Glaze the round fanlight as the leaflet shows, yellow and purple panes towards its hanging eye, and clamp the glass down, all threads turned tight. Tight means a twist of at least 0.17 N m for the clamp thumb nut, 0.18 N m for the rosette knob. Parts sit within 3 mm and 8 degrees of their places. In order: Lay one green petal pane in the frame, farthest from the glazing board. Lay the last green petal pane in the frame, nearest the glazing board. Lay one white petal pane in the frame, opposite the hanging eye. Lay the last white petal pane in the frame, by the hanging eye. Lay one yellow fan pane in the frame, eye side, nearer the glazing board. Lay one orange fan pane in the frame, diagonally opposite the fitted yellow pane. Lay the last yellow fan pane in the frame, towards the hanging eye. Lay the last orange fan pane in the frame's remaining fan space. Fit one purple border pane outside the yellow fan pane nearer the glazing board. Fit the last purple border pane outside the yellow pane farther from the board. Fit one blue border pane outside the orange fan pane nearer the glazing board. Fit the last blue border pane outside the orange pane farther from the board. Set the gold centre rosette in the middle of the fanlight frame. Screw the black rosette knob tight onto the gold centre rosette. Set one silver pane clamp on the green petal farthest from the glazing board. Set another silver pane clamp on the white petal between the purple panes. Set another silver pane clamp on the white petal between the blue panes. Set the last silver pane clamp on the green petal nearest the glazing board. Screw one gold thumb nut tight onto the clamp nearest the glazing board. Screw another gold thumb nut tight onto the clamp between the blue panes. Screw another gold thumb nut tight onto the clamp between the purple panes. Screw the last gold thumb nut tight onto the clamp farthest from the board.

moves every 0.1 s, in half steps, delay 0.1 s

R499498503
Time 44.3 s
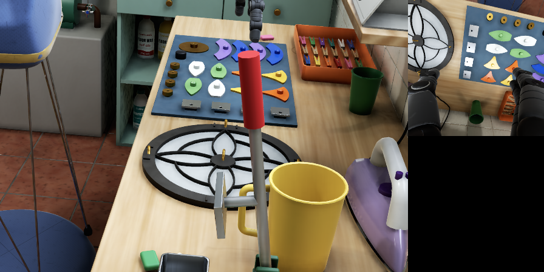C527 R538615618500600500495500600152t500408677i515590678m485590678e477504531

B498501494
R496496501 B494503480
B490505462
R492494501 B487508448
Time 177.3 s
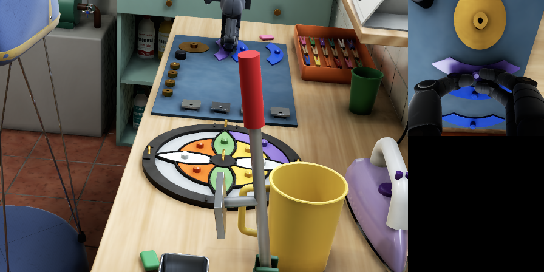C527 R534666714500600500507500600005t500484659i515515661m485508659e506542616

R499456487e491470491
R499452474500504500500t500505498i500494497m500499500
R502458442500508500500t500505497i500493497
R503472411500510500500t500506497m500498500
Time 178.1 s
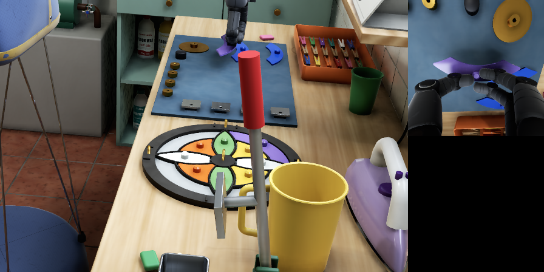C527 R536654689501600501518499598003t500485659i515515661m485506658e501533592

R506490377498516501500e465500393
R506492377498514501500e461500399
R507492374498514501500e457502401
R505492375498516501500e453500405
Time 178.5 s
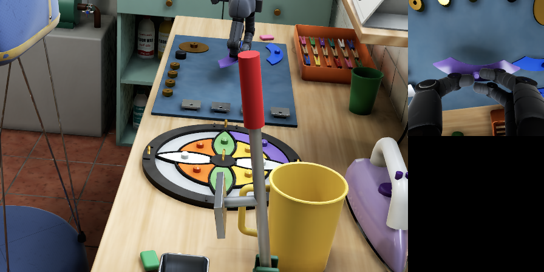C527 R537653662501600500529499596003t500485659i515515661m485505658e493532569

R505490375498516501500e450500409
R506488377498514501500e448502414
R507490374498516501500e447504416
R505494375498516501500e444506420
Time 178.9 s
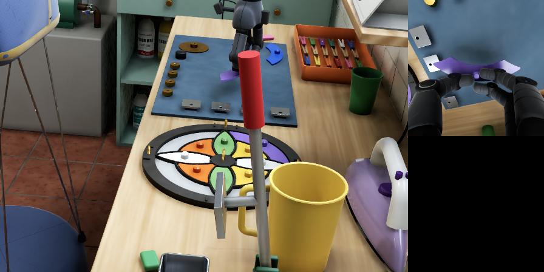C527 R539651635500600500539500592003t500485659i515515661m485505658e482532548

R506498377498516501500e445506426
R505502375498514501500e446514430
R507502374500514500500e445514433
R508504376499516498500e446514439
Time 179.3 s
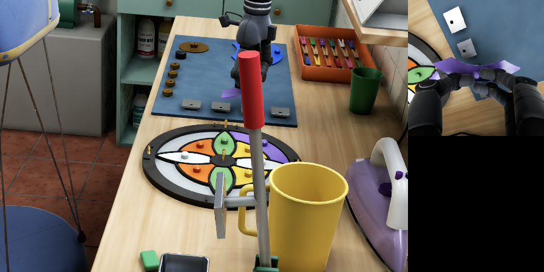C527 R540651607500600500550500587003t500485659i515515661m485505658e470533532

R506502377497516499500e448516444
R506502377497516499500e451516450
R505504375498516501500e453516453
R505504375498514501500e455516459
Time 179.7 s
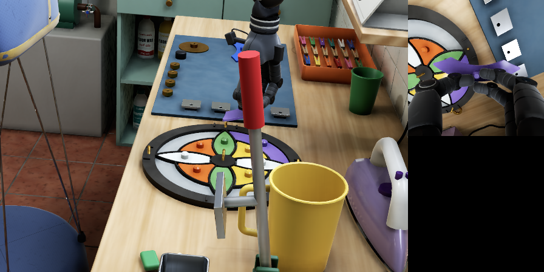C527 R542653580500600501559499581003t500485659i515515661m485505658e458536519

R505504375497514499500e459520462
R507502374497516499500e460516465
R508502376497516499500e467516471
R507504380497514499500e474518477
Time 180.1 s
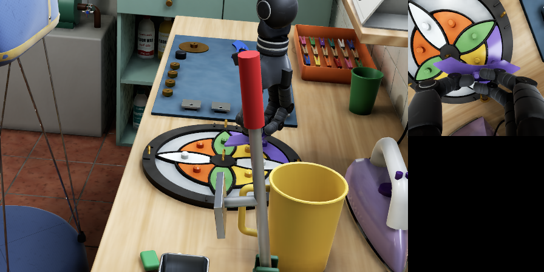C527 R543654553500600501568500573003t500485659i515515661m485505658e448539510

R504510393497514499500e481518482
R503516409498512501500e490522487
R502524442e499520494
R500532471497504499500
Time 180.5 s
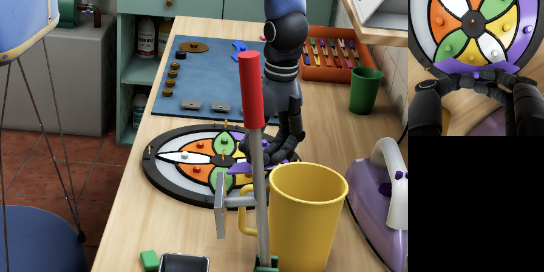C527 R545657529500600501575500566003t500485659i515515661m485505658e443542506

R499528494
R498518501
R499506503
R499500503
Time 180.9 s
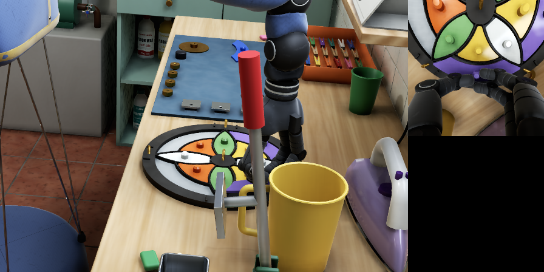C527 R545663525500600500576500565003t500485659i515515661m485505658e443545505

hold
hold
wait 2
R498494505
hold
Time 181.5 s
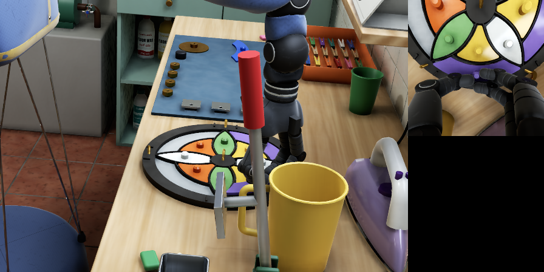C527 R545664525500600499576500565003t500485659i515515661m485505658e443545505

hold
hold
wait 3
R499498503502500499500
R500502500
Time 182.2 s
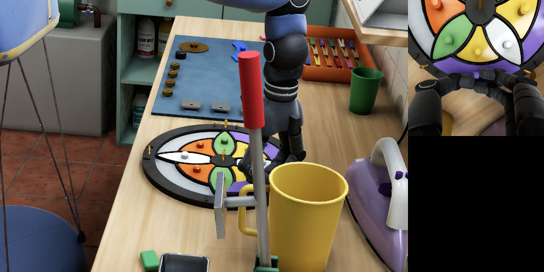C527 R545664525500600500576500565003t500485659i515515661m485505658e443545505

R500506500t500506497i500490495m500499500
R500506500
R499506503
R499504503
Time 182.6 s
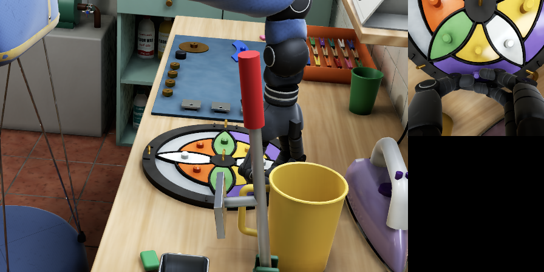C527 R545666525500600500576500565002t500485659i515515661m485505658e443546505

R499502503500502500500
R499500503
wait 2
Rt500503498i500495497
Rt500500501i500499500
Rt500498500i500502500m500502500
Rt500497500i500503500m500503500
Rt500495500i500504500m500505500
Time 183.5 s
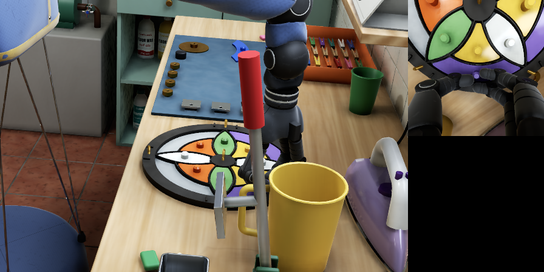C527 R546667525500600500577500564004t500484659i515516661m485505658e444547505

Rt500492501i500508500m500512501
Rt500495499i500506499m500512501
Rt500497500i500505499m500510502
Rt500500499i500500499
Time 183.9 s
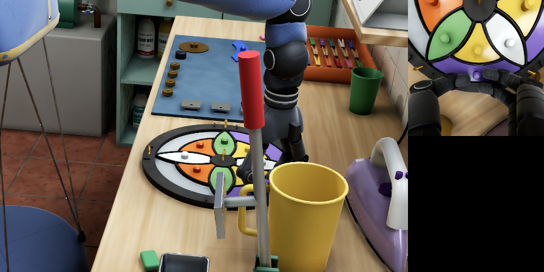C527 R546667525500600500577500564019t500477659i515523661m485516658e444547505

Ri500498500
Ri500497500m500502501
Rm500502501
Rm500503501
hold
Rm500503501
hold
Rm500502502
R498494501
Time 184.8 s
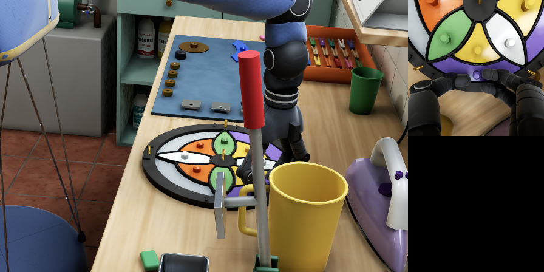C527 R545667525500600500577500564020t500478659i515521660m485521660e443547505

R498484501
R498470505
R500452509m500499499
R498446525498498501500e505472511
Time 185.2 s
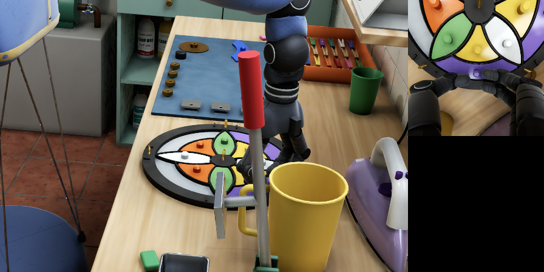C527 R545663525500600501577499564021t500478659i515521660m485522661e443546505

R499454551498496501500
R500466583500494500500
R500482607500492500500
R501490623500492500500e540492530
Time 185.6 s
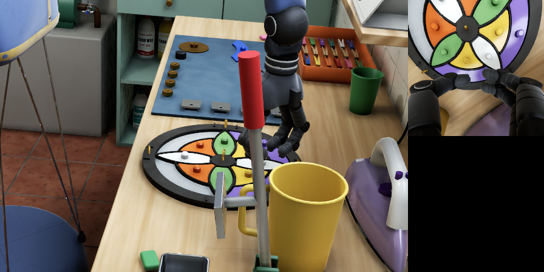C527 R546655538501600500574500567020t500478658i515521660m485521660e444541507

R499492628501492502500e544488535
R499488630501492502500e548492538
R499488628500490500500e549494539
R498492626502490499500e550496543
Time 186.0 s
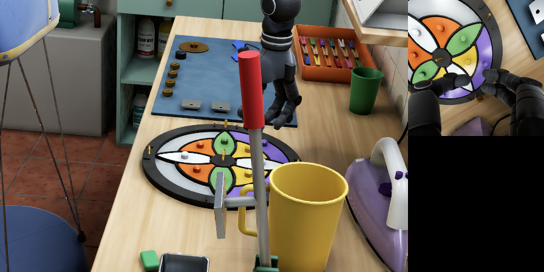C527 R546653565500600499570500571020t500478658i515521660m485521660e453538514

R500490627503492501500e551496545
R500490625503492501500e557496553
R499490628502492499500e556496556
R499490628502492499500e552474566
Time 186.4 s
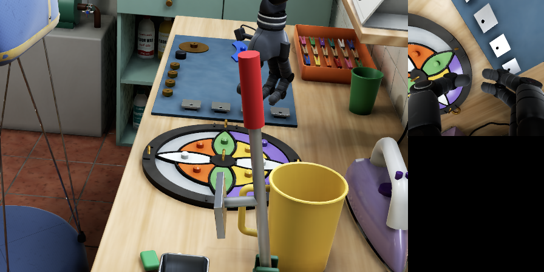C527 R546652591500600500565500576020t500478658i515521660m485521660e464535525

R499490630502492499500e557466582
R501490629500490500500e556476580
R499496628501490502500e556496576
R499500628503492501500e554504576
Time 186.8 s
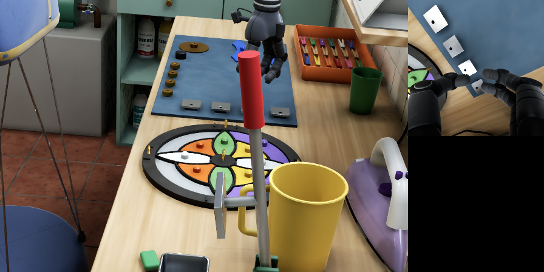C527 R546651619500600499560500580020t500478658i515521660m485521660e476529541

R500504627502492499500e552508577
R500504627502492499500e552510582
R500504627500492500500e550510587
R499502628500490500500e547510590
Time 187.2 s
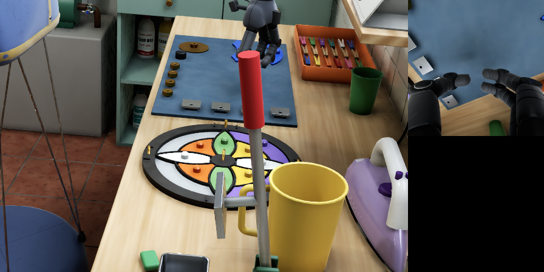C527 R546652645500600500556500583020t500478658i515521660m485521660e487529559

R499504628502490499500e545512594
R499504628502492499500e541512596
R499504630502492499500e537514602
R499504628502492499500e533514602
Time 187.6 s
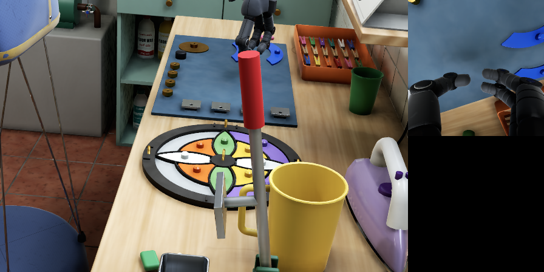C527 R546653672500600500550500587020t500478658i515521660m485521660e497530580

R499506628502492499500e530516605
R498506626501492497500
R498508622499492498500
R499512604500492500500
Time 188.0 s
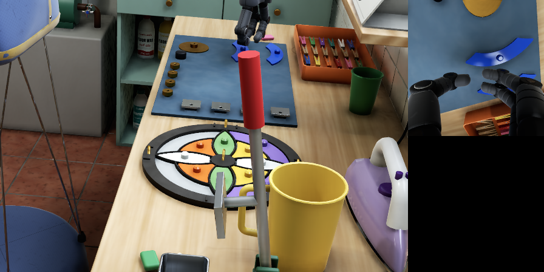C527 R546655699500600500545500589020t500478658i515521660m485521660e503533603

R500520572502494499500e510520566
R498524540e508520536
R498522516
R497514503
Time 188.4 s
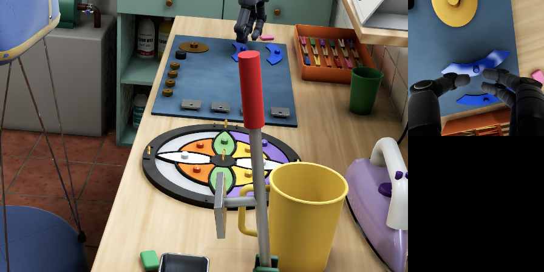C527 R546660713500600500542500591020t500478658i515521660m485521660e505536618

hold
hold
hold
hold
hold
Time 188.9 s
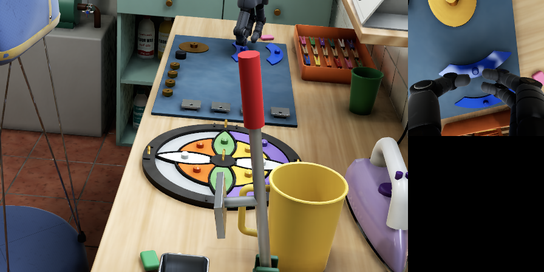C527 R546661713500600500542500591020t500478658i515521660m485521660e505538618

R499500498
hold
hold
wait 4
R498502501
